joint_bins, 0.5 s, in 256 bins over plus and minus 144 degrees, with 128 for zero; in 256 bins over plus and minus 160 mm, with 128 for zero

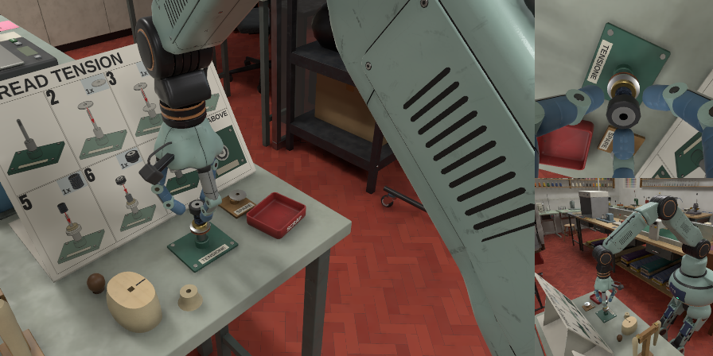R joints -2 37 83 -1 52 -5, 567 20 91, 1 -1 -100, 99 13 0, 35, tips 0 -26 146, 22 13 147, -22 12 147. Torso joints 286. Base. Camera 35 195 527, 71 -40 -58, -50 -87 -1

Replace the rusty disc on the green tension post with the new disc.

128 128 128 129 128 181 64 128 128 128 128 128 128 128 128 128 128 128 128 128
